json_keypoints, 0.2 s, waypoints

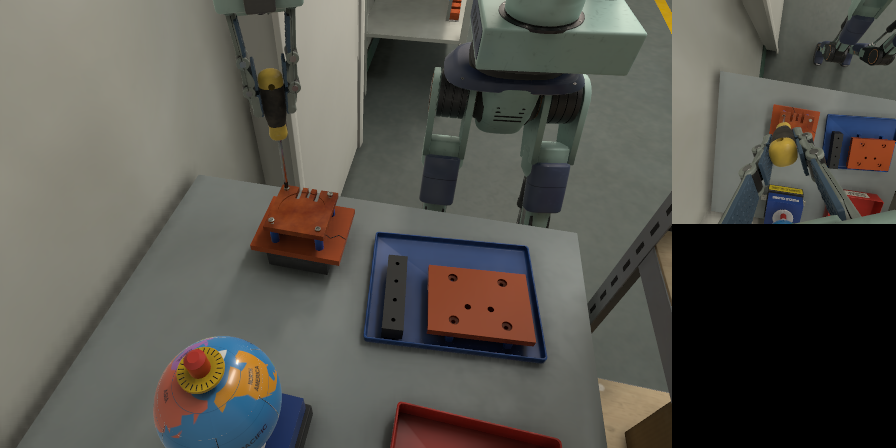R 408 -408 266, 0 -1 -100, -32 95 -1, 31. Base. Camera 902 -241 589, -65 -12 -75, -14 99 -3
{"arm": {"points": [408.4, -406.6, 385.7, 416.6, -431.7, 266.0, 400.3, -383.9, 265.5]}, "base": [0.0, 0.0, 0.000]}

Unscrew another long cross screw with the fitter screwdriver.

{"arm": {"points": [406.6, -406.7, 383.7, 422.2, -422.4, 263.9, 392.4, -393.0, 263.5]}, "base": [-0.1, 0.0, 0.000]}
